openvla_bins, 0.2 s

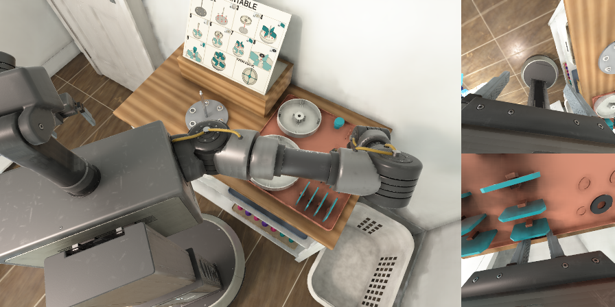R 439 115 1001, 23 54 81, 58 -75 33, 32. L -488 -80 850, 6 45 89, 93 -34 11, 110. Base. Camera 1003, -6 -45 -89

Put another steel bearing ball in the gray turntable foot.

128 131 135 128 128 128 75 128 128 128 128 128 128 255 128 128 128
